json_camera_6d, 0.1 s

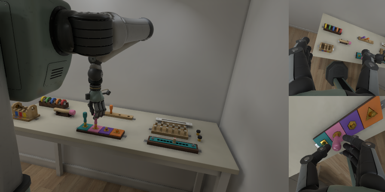R -278 104 942, -9 95 31, 76 27 -59, 31, tips 0 -25 145, 23 23 147, 0 24 147, -23 22 146. L -735 -262 874, 17 56 81, 98 -13 -11, 126, tips 0 76 145, 23 -74 147, 0 -74 147, -23 -74 147. Base. Camera 520, 9 -95 -30
{"right": {"position": [-0.278, 0.104, 0.942], "rotation": [0.638, -0.186, 0.747, 0.764, 0.267, -0.587], "gripper": 0.031, "thumb": [0.000, -0.025, 0.145], "index": [0.023, 0.023, 0.147], "middle": [0.000, 0.024, 0.147], "ring": [-0.023, 0.022, 0.146]}, "left": {"position": [-0.735, -0.262, 0.874], "rotation": [-0.045, -0.814, 0.579, 0.984, -0.135, -0.113], "gripper": 0.126, "thumb": [0.000, 0.076, 0.145], "index": [0.023, -0.074, 0.147], "middle": [0.000, -0.074, 0.147], "ring": [-0.023, -0.074, 0.147]}, "base": [0.000, 0.000, 0.000]}

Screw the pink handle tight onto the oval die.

{"right": {"position": [-0.278, 0.104, 0.942], "rotation": [0.196, -0.290, 0.937, 0.977, 0.140, -0.161], "gripper": 0.031, "thumb": [0.000, -0.024, 0.144], "index": [0.023, 0.023, 0.146], "middle": [0.000, 0.023, 0.147], "ring": [-0.023, 0.023, 0.146]}, "left": {"position": [-0.735, -0.262, 0.874], "rotation": [-0.044, -0.815, 0.578, 0.984, -0.134, -0.113], "gripper": 0.126, "thumb": [0.000, 0.076, 0.145], "index": [0.023, -0.074, 0.147], "middle": [0.000, -0.074, 0.147], "ring": [-0.023, -0.074, 0.147]}, "base": [0.000, 0.000, 0.000]}
